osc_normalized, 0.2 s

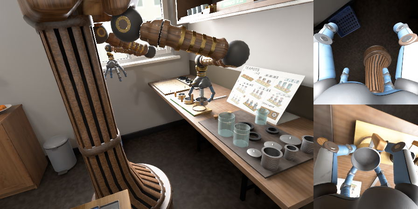R 621 -98 87, 0 1 -100, 68 73 0, 83, tips 0 -52 178, 52 0 178, 1 51 178, -50 0 178. L 267 687 209, 0 0 -100, 100 7 0, 195, tips 0 110 179, 110 0 179, 0 -110 179, -110 0 179. Base. Camera -200 -908 570, 45 80 -39, 84 -52 -12

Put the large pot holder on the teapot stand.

[-0.033, 0.089, -0.096, -0.003, 0.001, 0.077, 0.30, 0.000, 0.000, 0.000, 0.000, 0.000, 0.000, 0.000, 0.000, 0.000, 0.000, 0.000, 0.000, 0.000, 0.005, -0.003, 0.000, 0.000, 0.000, -1.00, 0.000, 0.000, 0.000, 0.000, 0.000, 0.000, 0.000, 0.000, 0.000, 0.000, 0.000, 0.000, 0.000, 0.000, 0.000]
